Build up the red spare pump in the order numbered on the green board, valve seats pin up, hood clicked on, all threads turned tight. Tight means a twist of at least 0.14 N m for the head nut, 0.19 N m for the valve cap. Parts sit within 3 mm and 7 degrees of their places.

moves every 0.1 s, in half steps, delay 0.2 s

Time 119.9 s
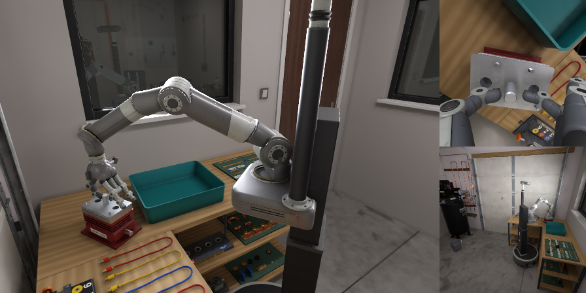C522 R380652475503600500594497465037t500468658i530615665m500528660r470617663e465541454

R507468507500496500500i500505496
R517446517500492500500t500503500i500506495m500497500
R542460538500480500500t500505498i500503497m500491496r500499501
R565490558500468500500t500503500i500503497m500497500r500501499
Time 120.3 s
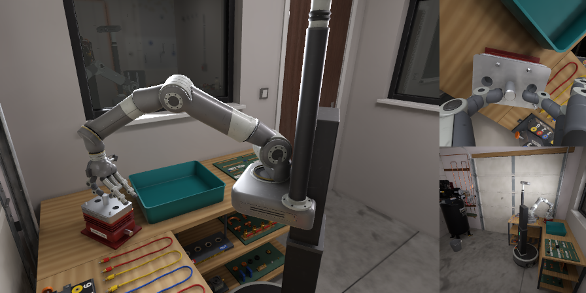C522 R381647476503600500594497467034t500470658i530621660m500527660r470624658e466539454

R574506568500464500500t500503500i500502498m500497500
R575508567500464500500t500503501m500498502
R575510567500462500500
R575510567499462499500t500504500
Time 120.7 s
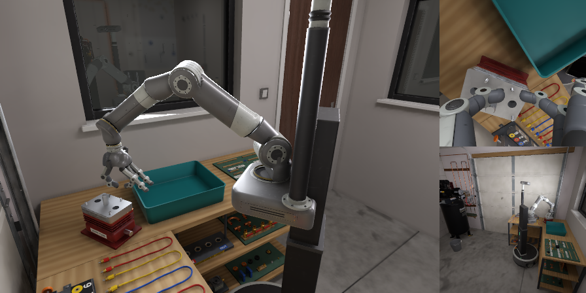C522 R395645489502600501600498491025t500474658i530622660m500522660r470624657e474528460

R575510567499464499500t500505498i500501499m500491496r500497503
R575510567500464500500t500502500i500503497m500499500r500500501
R574510565500464500500i500504496m500501500
R574510568500464500500m500504502r500501499e533478549
